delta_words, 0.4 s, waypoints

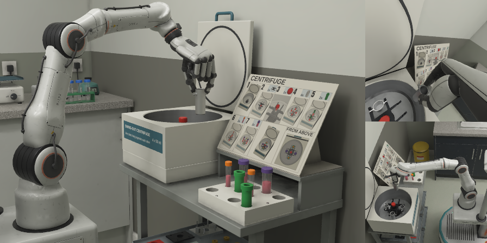R 64 206 1712, 7 99 14, 90 0 -44, 18, tips 22 39 176, 21 92 178, 9 64 89, -14 61 80, -31 59 72. Base. Camera 531, 0 19 98, 100 0 0

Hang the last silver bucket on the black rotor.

R left 26 down 39 away 52 tipaway 0 close 15t501510498i502489497m500499500r500500500l501500500 B500500500
